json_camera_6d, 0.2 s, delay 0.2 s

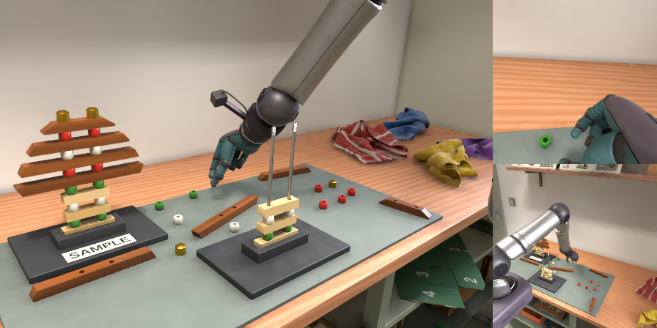R -71 28 908, -45 87 21, -21 -33 92, 17, tips 16 25 125, 15 69 125, 6 44 74, -10 40 66, -22 39 59. Base. Camera 394, 4 -94 -33
{"arm": {"position": [-0.071, 0.028, 0.908], "rotation": [-0.868, -0.374, -0.327, -0.206, -0.329, 0.922], "gripper": 0.017, "thumb": [0.016, 0.025, 0.125], "index": [0.015, 0.069, 0.125], "middle": [0.006, 0.044, 0.074], "ring": [-0.010, 0.040, 0.066], "little": [-0.022, 0.039, 0.059]}, "base": [0.000, 0.000, 0.000]}

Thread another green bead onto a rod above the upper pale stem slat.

{"arm": {"position": [-0.094, 0.028, 0.914], "rotation": [-0.877, -0.377, -0.298, -0.169, -0.337, 0.926], "gripper": 0.016, "thumb": [0.015, 0.024, 0.125], "index": [0.015, 0.069, 0.125], "middle": [0.006, 0.044, 0.074], "ring": [-0.010, 0.041, 0.066], "little": [-0.021, 0.039, 0.059]}, "base": [0.000, 0.000, 0.000]}
